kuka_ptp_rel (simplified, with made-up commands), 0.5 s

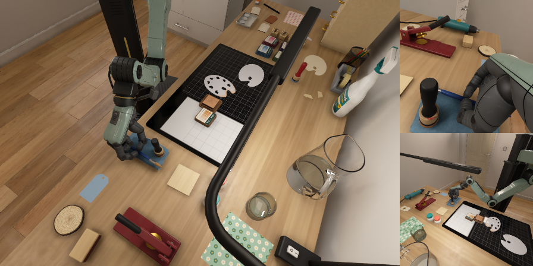R joints 110 37 100 -1 -94 37, -124 -671 28, 26 -31 -92, -76 -65 1, 0, tips 23 43 129, 25 65 131, 8 53 78, -13 50 70. Torso joints 340. Camera -32 -988 641, 18 49 -85, 97 -24 6

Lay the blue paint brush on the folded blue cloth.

PTP_REL {A1 -0.28, A2 -2.36, A3 1.00, A4 -0.20, A5 1.36, A6 0.22}
GRIP(0.4)
SET_thumb({thumb_x -0.7, thumb_y -1.7, thumb_z 0.4})
SET_index({index_x -0.2, index_y 1.0, index_z 1.2})
SET_middle({middle_x 0.0, middle_y -1.0, middle_z 2.1})
SET_ring({ring_x 0.0, ring_y 0.0, ring_z 2.1})
